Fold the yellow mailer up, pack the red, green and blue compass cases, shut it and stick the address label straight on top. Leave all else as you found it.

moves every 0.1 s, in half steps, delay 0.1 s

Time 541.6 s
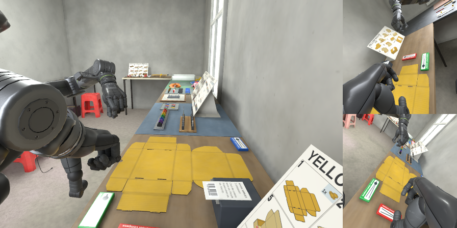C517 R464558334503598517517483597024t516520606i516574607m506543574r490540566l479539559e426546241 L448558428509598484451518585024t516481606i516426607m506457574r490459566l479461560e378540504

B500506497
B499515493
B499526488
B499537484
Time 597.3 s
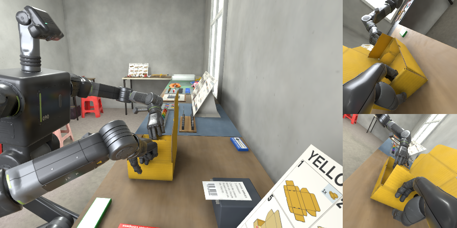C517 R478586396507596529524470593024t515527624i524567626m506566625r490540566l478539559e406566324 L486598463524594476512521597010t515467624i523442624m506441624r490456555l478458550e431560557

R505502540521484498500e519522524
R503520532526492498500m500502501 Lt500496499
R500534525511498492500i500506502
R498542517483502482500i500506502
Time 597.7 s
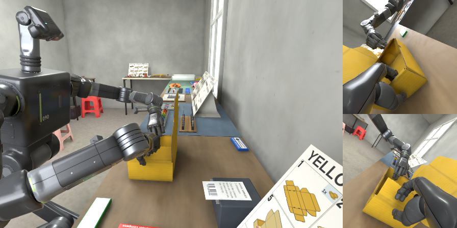C517 R480585404505590543511457589023t515527624i523563624m507566625r490540566l478539559e411570329 L485598463524594476512521597010t515467624i523442624m506441624r490456555l478458550e431560557

R495540512464504474500i500502500 Lr500501500
R494532506462506470500m499500501
R494522501473506476500i500498500
Rt501500500i500497500
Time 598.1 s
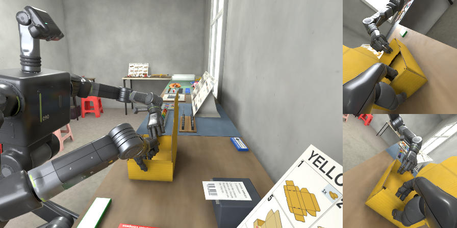C517 R480593406521594526507472596027t515526624i524569625m506568626r490540566l478539559e410570327 L485598463524594476512521597010t514467624i523442624m506441624r490457556l478458551e431560557

R497504499496500497500t501504499i500498499m500498499
Rt501508498i500497499m500496498r500500498l501500498 Lr500499500
Rt501508498i499496499m500495498r500500497
Rt501509498i499495499m500495498r500500497l501501497
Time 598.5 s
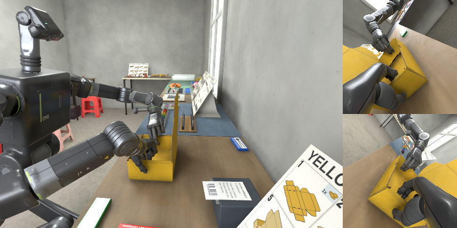C517 R480594406526594520507477597025t515528624i524569625m506567625r490540565l479539559e409569327 L485598463524594476512521597010t514467624i523442624m506441624r490457556l478458551e431560557

R499500498t502517495i499491498m500492497r500500497
R499508498498500496500t503528490i499486496m500487495r500500497l500500498
R499512498496502497500t504531486i498484495m500486494r500500497l500500498
Rt504531486i498484494m499485493r500500497l500500498 Lt501496499
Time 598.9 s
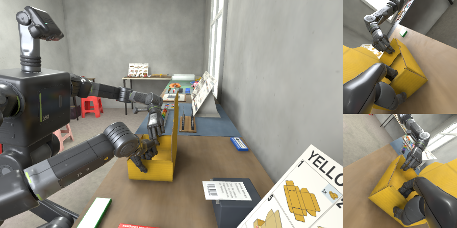C517 R480595406527594520507478597016t515533623i523565625m506563624r490540561l479540556e408569326 L485598463524594476512521597010t514466624i523442624m506441624r490456555l478458551e431560557

R498510501503498501500t504529487i498484495m499484494l500501498 Lr500501500
R499508498515496499500i498484494m499484493r500501497l500501498
R498508496524494499500l500501498
R500510496529492496500
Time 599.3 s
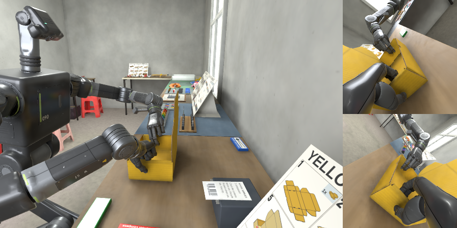C517 R480595405528593523506474597012t514536622i523564624m506563624r490540558l479541553e407570326 L485598463524594476512521597010t515467624i523442624m506441624r490456556l478458551e431560557

R500510496531492495500t505526488r499501499l500501499
R498510496528492497500
R500508500522494499500t504524489i498482493m499482491r500501499
R499506503513496500500t504522490i498481493m499481490r500502499
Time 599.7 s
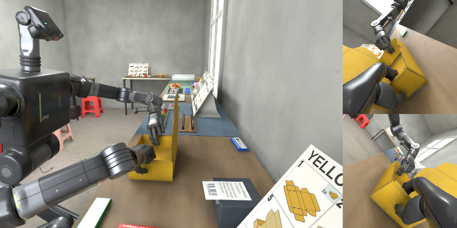C517 R480596404530586542500456590011t515539621i523565625m506565625r490542557l478542551e402576326 L485598463524594476512521597010t515467624i523442624m506441624r490457556l478458551e431560557

R498506505503498501500
R499504507492502502500e507488496 Lr499500500
R498504510483504502500t504521492m499480490
R498506510481504503500
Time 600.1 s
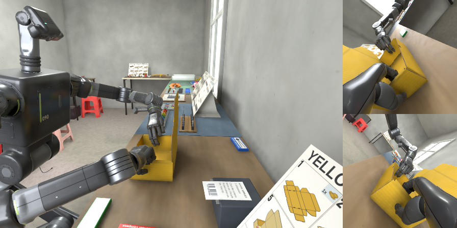C517 R480596404529585544500454589011t515540620i524566625m506565626r490543556l478542551e402576326 L485598463524594476512521597010t515467624i523442624m506441624r490457556l478458551e431560557

R498506510481504503500 Lr500499500
R500508509480506504500
R500508509480506504500t505523490m500482491
R500508509480504504500
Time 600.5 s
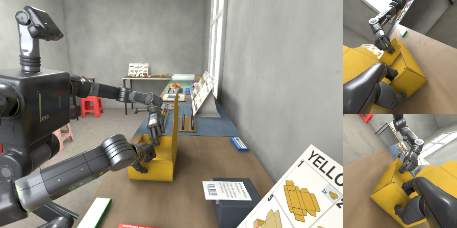C517 R479596405529591530504467594011t514538621i524563625m505563625r490543556l478542551e405572325 L485598463524594476512521597010t515466624i523442624m506441624r490456556l478458551e431560557

R501508506483504502500t506525489i497484494m501484492
hold
R500510504496502502500 Lr500501500
hold
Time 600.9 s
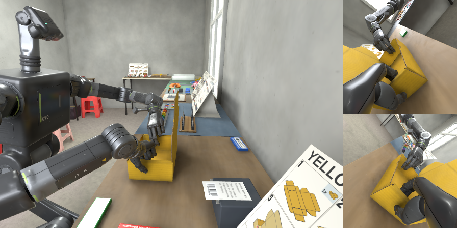C517 R479596405529594519507478597010t514537622i523562624m506561624r490543556l478542551e408569326 L485598463524594476512521597009t515466624i523442624m506441624r490456556l478458551e431560557

hold
R499516503t505523490i499488495m499488493
R500522504t504517494i499491497m499491496
R500528504t504512496i500494498m499493497
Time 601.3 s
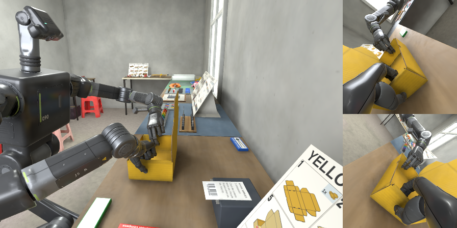C517 R480596405529594518508479597010t514537622i523562624m507561624r490543556l478542551e408569326 L485598463524594476512521597010t515466624i523442624m506441624r490456556l478458551e431560557

R500534504t502512496i499496499m499495498
R500538504t502510497i500497499
R500536504t502509498i500498500m500497500
Rt502508498i500499500m500498500 Lr501500499
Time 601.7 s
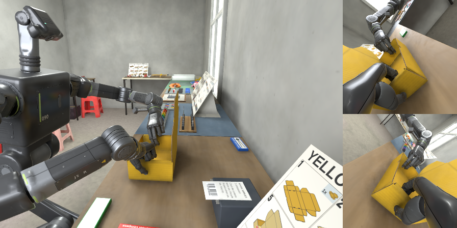C517 R480597405530594519507478597011t514536622i523562624m506561623r490544555l478542551e407570326 L485598463524594476512521597010t514466624i523442624m506441624r490456556l478458551e431560557

Rt502507498
R499536503498498505500
Rt501507499
Ri500500499m500499500 Lr499500500
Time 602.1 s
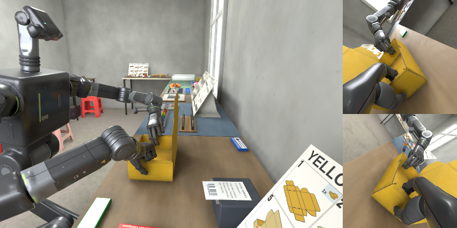C517 R480597405531593519507478597012t515534622i523562624m506561624r490544555l478542551e407570326 L485598463524594476512521597010t514467624i523442624m506441624r491456555l478458551e431560557

R497534504t502510497i500498499m500497499r500499502
R497526504t503522491i499493497m500492496l501499501
R497518504t504531485i498488496m500488494
R499508503
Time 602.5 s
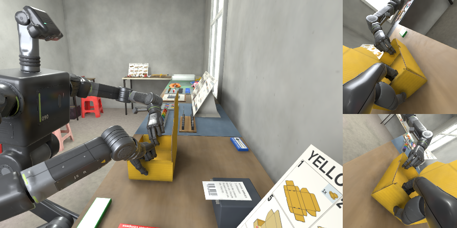C517 R480597405531593518507479597011t515535623i523560623m506560623r490543555l478542551e407570326 L485598463524594476512521597010t514467624i523442624m506441624r490456556l478458551e431560557

R498500501503500505500t505531485i499489496m499488494r500500501
R498498501514498504500t505531485i499489496m499488494l500501499
R499496498523494501500t505532485i499488496m499487494
R498496496530492500500 Lt502496498
